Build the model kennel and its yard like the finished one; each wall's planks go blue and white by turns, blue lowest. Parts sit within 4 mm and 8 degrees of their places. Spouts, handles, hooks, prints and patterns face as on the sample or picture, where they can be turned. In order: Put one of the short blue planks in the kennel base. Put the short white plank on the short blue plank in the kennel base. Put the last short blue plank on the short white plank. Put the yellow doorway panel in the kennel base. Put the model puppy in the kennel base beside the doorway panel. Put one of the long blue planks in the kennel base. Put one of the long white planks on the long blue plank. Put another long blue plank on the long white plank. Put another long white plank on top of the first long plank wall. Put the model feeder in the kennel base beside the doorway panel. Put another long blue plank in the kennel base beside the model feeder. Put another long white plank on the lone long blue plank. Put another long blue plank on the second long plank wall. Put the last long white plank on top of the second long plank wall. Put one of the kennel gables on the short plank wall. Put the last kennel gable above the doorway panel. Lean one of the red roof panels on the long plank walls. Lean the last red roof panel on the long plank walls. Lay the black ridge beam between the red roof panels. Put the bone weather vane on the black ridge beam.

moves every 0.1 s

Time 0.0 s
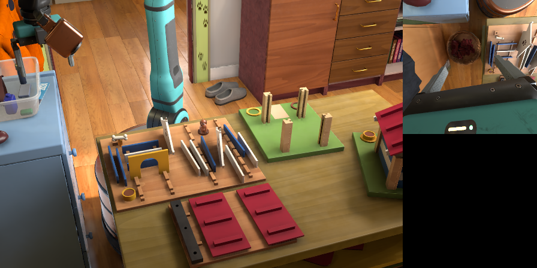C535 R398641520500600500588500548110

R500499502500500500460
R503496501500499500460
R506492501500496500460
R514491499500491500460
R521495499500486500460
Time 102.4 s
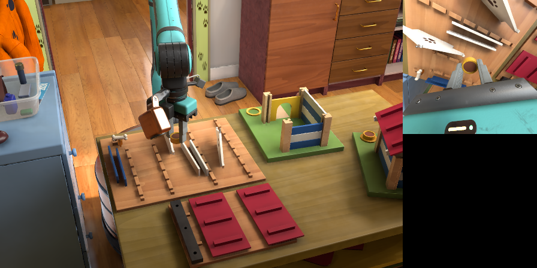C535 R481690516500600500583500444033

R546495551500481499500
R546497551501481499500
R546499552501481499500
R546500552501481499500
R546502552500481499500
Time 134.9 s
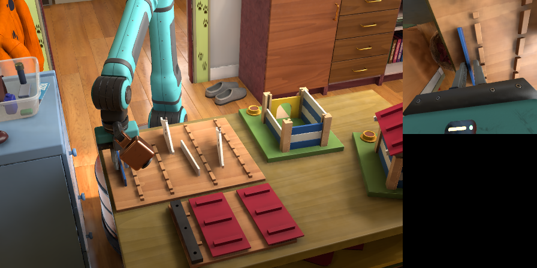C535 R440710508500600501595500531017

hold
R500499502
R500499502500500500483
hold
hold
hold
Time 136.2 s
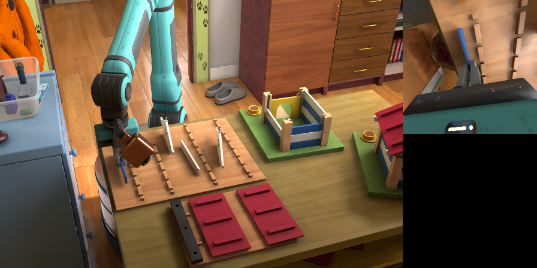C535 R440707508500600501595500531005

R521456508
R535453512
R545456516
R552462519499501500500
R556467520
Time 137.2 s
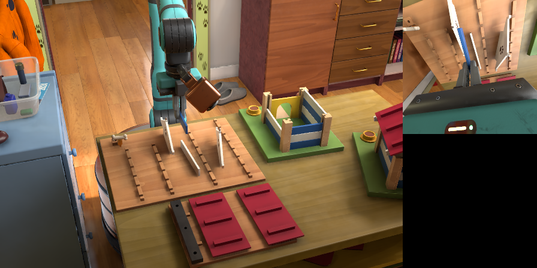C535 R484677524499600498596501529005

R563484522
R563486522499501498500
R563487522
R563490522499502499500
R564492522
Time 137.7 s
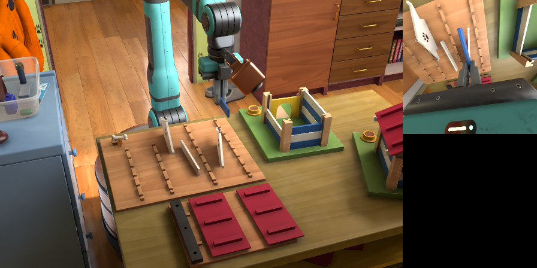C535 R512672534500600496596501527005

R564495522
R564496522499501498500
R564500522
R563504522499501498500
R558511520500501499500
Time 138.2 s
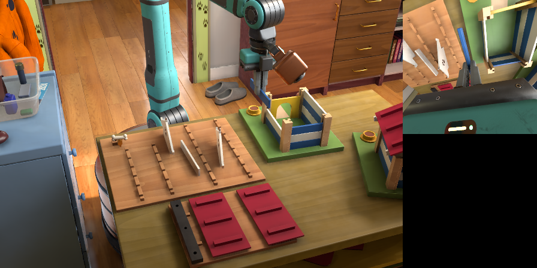C535 R540672543501600494597500526005

R550517517
R534519512500501499500
R519518507
R506512503
hold
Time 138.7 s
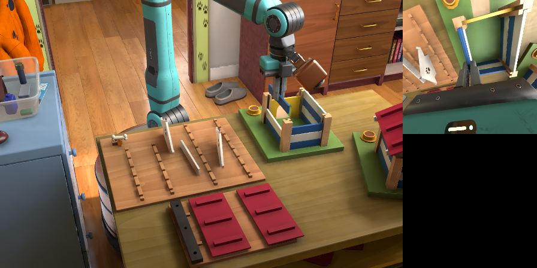C535 R551679548502600494597500525005

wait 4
R499499500
hold
hold
R498503500
R498507500
R498509500
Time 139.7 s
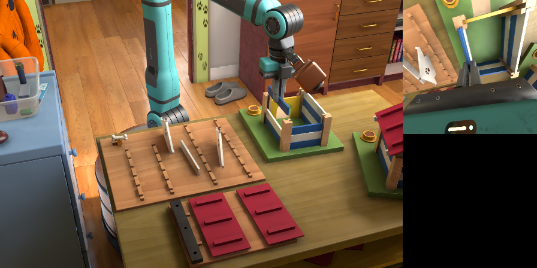C535 R551680547502600494597500525005

R499508501499500500500
R499506502500500500500
R499504503
R499504502502500500500
R499506501503500501500
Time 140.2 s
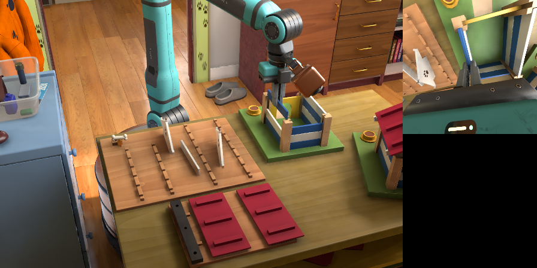C535 R551683548502600495597500525005

R499509500504500501500
R500512500504500501500
R500518500503500501500
R500524500
R499523501
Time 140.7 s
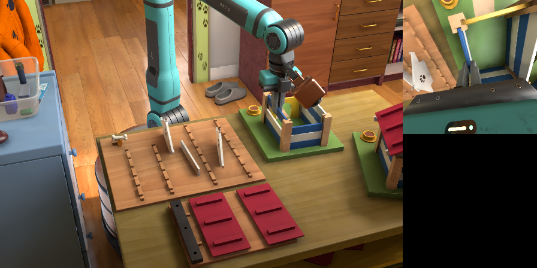C535 R551690547500600500597500525005

R499516501500500500512
R499507501
hold
hold
hold
hold
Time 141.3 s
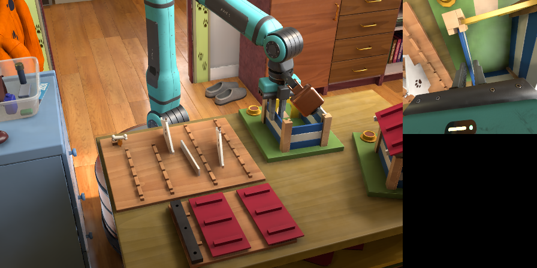C535 R551695547500600500597500525017

R499491500
R499482500
R495470499
R489464497
R474464490500498500500
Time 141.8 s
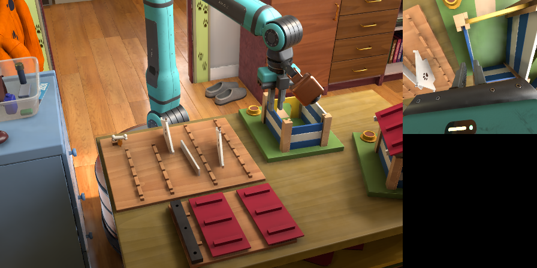C535 R549685547500600500597500525017

R460471483
R448480478500497500500
R443488476500497500500
R441495475500496500500
R441500475500496500500
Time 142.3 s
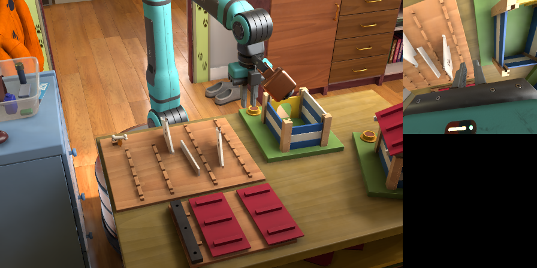C535 R526678536501600501595499530017

R441505475
R441509476499497501500
R442515476499497501500
R444520476499496501500
R447528478
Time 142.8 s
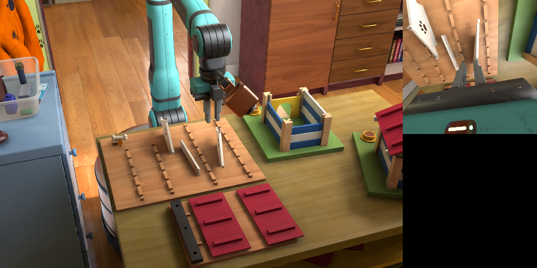C535 R501684525501600500594499534017

R452535480500497501500
R462540485
R473541489500498501500
R485534494
R493525498
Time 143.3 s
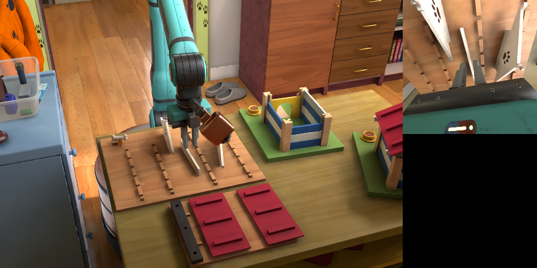C535 R487700519500600501593499537017

R498513500
hold
hold
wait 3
R501499501
hold
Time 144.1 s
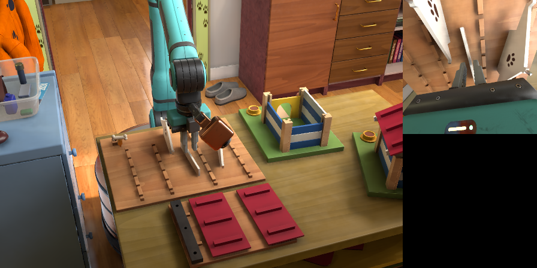C535 R487703518500600501593500537017

hold
hold
R500504502
R500509502
R499515502
R499517501
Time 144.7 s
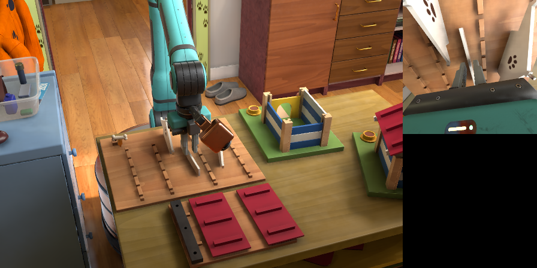C535 R487706519500600501593500537017

R500515501
R500509501
R500504501
hold
hold
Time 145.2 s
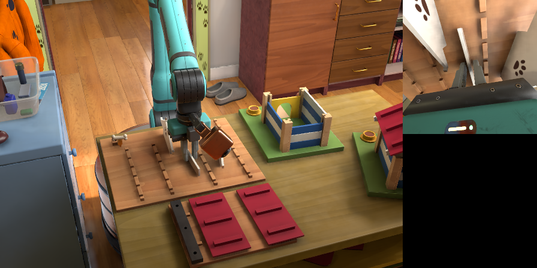C535 R487711519500600501593500537017

R500499501499500500483
hold
hold
hold
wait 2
R500491501
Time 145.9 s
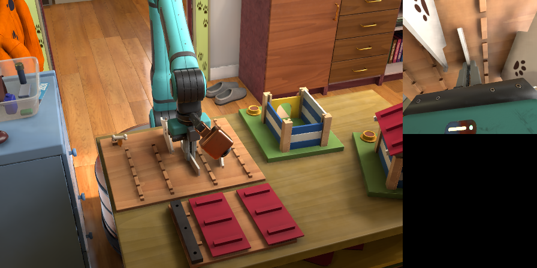C535 R487711519500600500593500537005

R501482502
R505466503
R510455505
R519448509500501500500
R528448513
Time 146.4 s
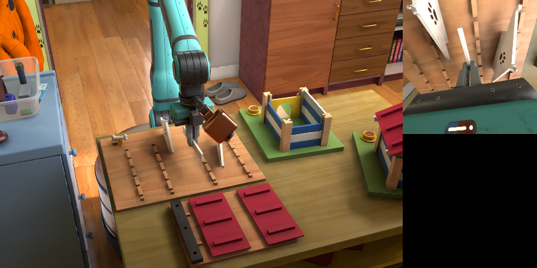C535 R490696520500600500593500537005

R537452517499502499500
R544457520499502499500
R548463522499503499500
R551468523499503499500
R553475524499503499500
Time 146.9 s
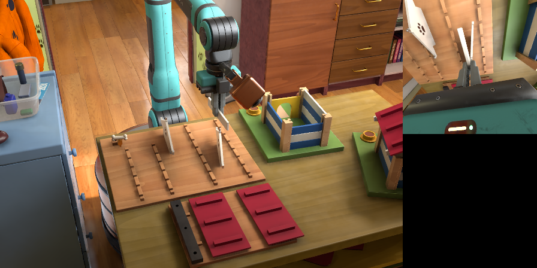C535 R509678529500600498594501533005

R555479525499503499500
R557484526499503499500
R558488526499504499500
R558495526499504499500
R556502525499504499500
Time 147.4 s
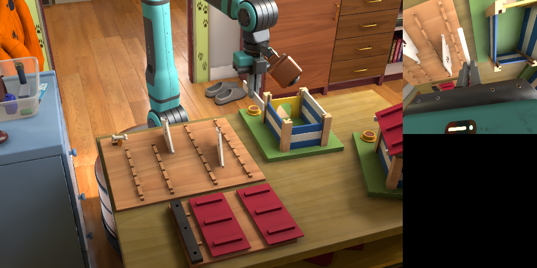C535 R534671540500600496596501528005

R550510522499503498500
R541517518499502498500
R526520512
R514518506
R504511503
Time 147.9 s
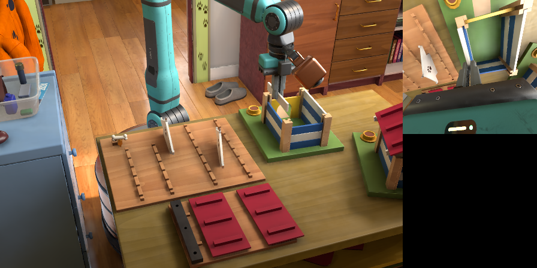C535 R551678547501600494597500525005

hold
R499500501
hold
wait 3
R498499500
hold
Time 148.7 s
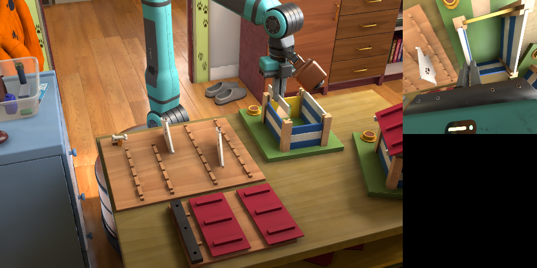C535 R551679548502600495597500525005

hold
hold
R500503500
R500507499
R500509500499501500500
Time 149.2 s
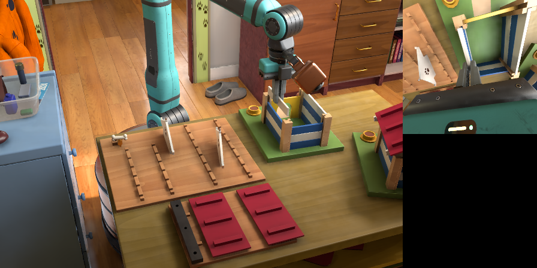C535 R551681547502600495597500525005

R499508501
R498505503
R498504503501500500500
R499504502503500501500
R499506501504500501500
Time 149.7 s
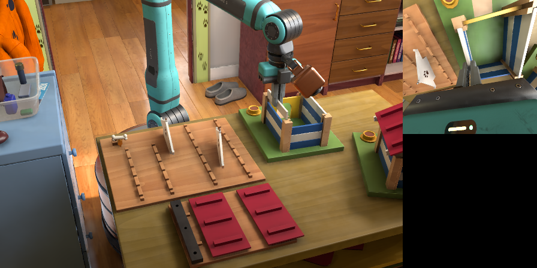C535 R551684548501600496597500525005

R500509500504500501500
R499510500504500501500
R500510500
R500508500501500500512
hold
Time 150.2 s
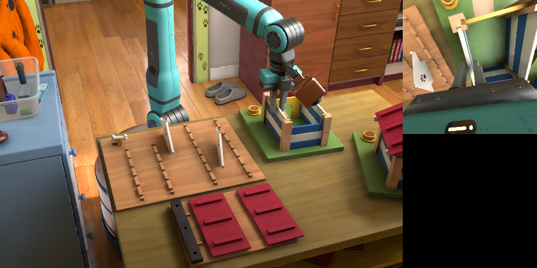C535 R551688547500600500597500525017

R499501501
hold
hold
hold
R499492501
R499483501
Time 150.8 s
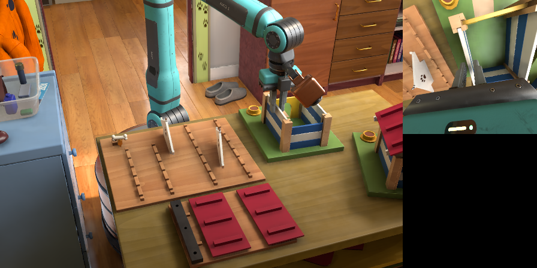C535 R551688547500600500597500525017

R498470500
R495463498
R484464493500502500500
R470471486500503500500
R456482479500505500500
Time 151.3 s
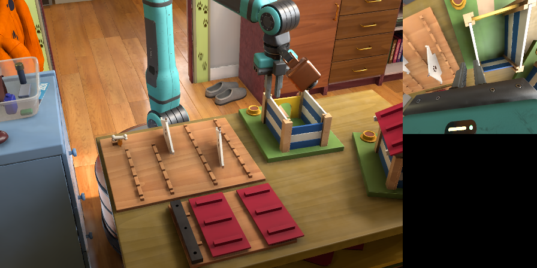C535 R546675545500600500597500523017

R449491475500506500500
R445500474500506500500
R445506473500506501500
R445512473500506501500
R448517474500506501500
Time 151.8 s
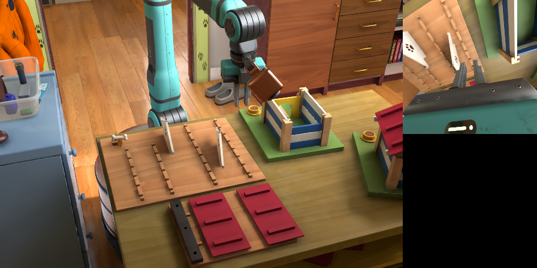C535 R523675533501600500599499514017

R454523478500505501500
R463525483499504501500
R476523489
R487518495
R495510498
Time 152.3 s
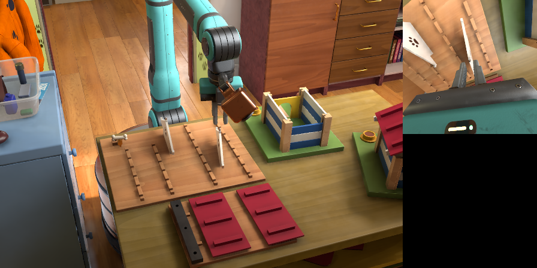C535 R509685525500600500600500508017

R499505500500501500500
hold
R500499501
hold
hold
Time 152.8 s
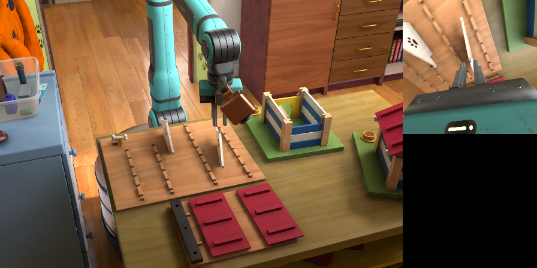C535 R508686525500600500600500507017

hold
R500505501
R500512502
R500520502
R500525501
R499527501
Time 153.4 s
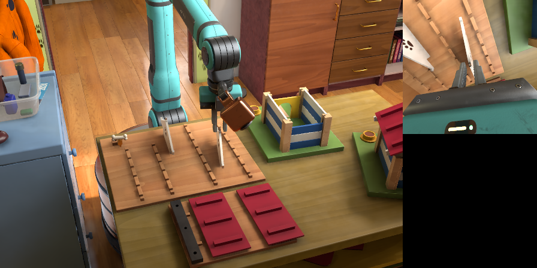C535 R509692525500600500600500507017

R499525500
R499518501
R500511501
R500505501
hold
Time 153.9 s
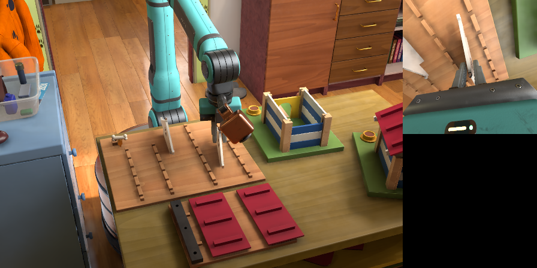C535 R508700525500600500600500507017

hold
R500499501500499500483
hold
hold
hold
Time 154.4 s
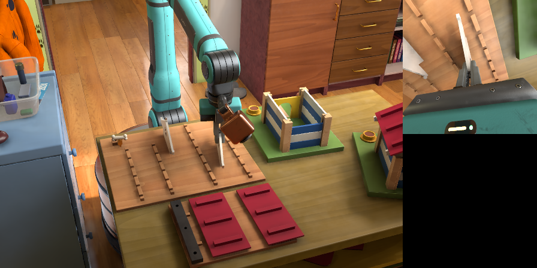C535 R508700525500600500600500508005

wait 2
R500490501
R501480501500501500500
R508464502500506500500
R516453503500511500500
R525450503500516500500
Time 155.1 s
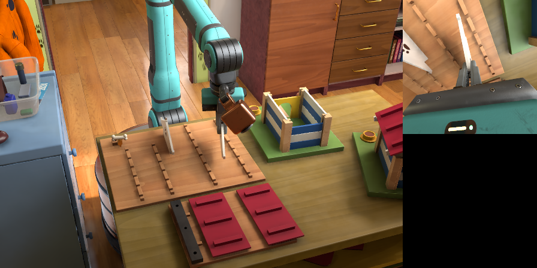C535 R511690526500600500600500502005

R531454504500520500500
R535462504500523500500
R536468504500524500500
R536474504500523500500
R536477504500523500500
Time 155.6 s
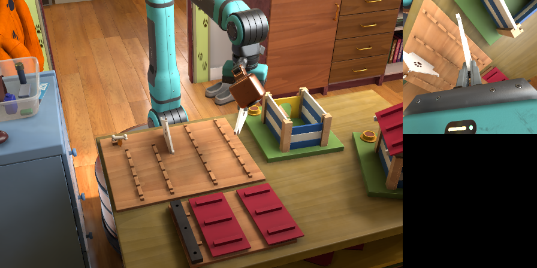C535 R524674527500600500596500472005

R536480505500523500500
R536482505500523499500
R536484505500523499500
R536486504500523499500
R536488504500523500500
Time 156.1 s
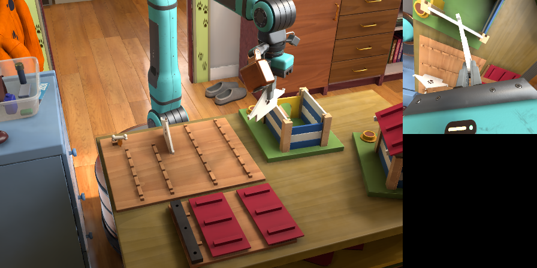C535 R542666529500600500578500437005

R536489504500524500500
R536492504500524500500
R535494505501523500500
R535497504500523499500
R535501504500523499500
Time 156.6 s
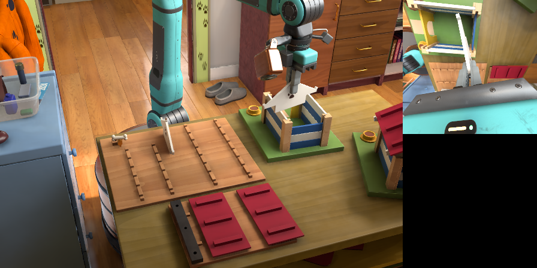C535 R558663531499600500550500413005

R533506504500522499500
R529511504500519500500
R520515503501513500500
R511515502500507500500
R504511501500503499500
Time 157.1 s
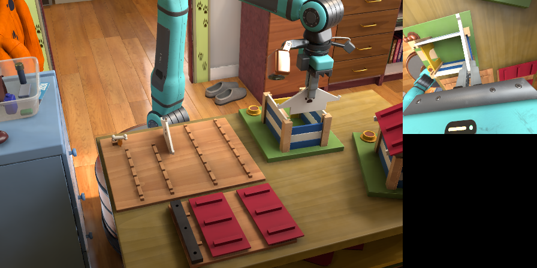C535 R570668532500600500526500403005

hold
hold
R498498501500500500500
hold
R499499500
R499502500
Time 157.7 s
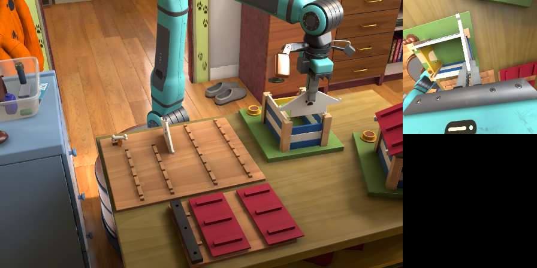C535 R571670532500600500525500403005

R498505499
R498508500
R498510500
R499513501
R499516501
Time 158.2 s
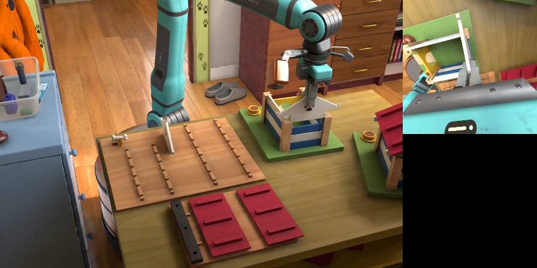C535 R570674532500600500525500403005

R499514501
R499510501
hold
hold
hold
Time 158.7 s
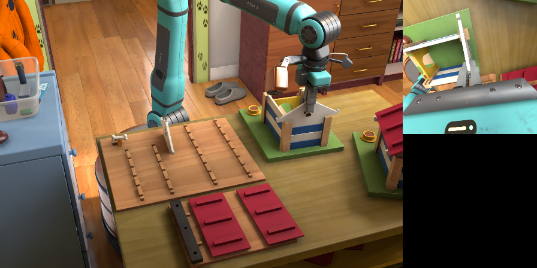C535 R570678532500600500525500403005

R499499501500500500512
hold
hold
hold
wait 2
R499490500
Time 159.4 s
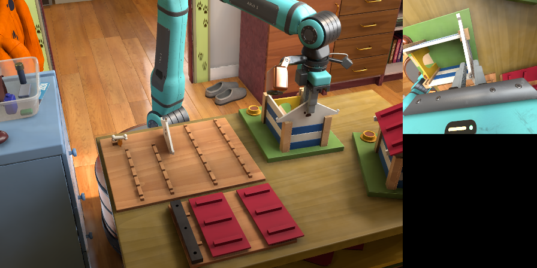C535 R570678532500600500525500403017

R499480500
R499463500
R498452501
R494449501500497500500
R486455502500494500500
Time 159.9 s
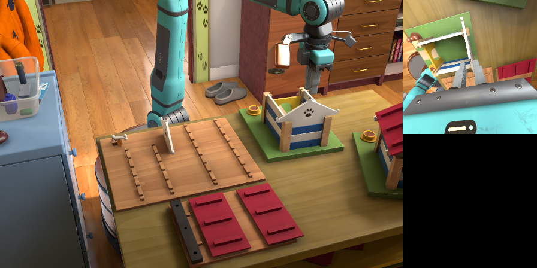C535 R569661532500600500527500404017

R473469503500488500500
R460481504500483500500
R452491505500479500500
R449497506500478500500
R448501506500477500500
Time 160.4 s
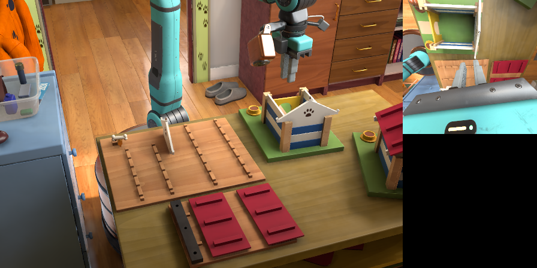C535 R551655533500600500552500415017

R448503505500477500500
R448504505500477501500
R449506505500477501500
R449507506500477501500
R449508506499477500500
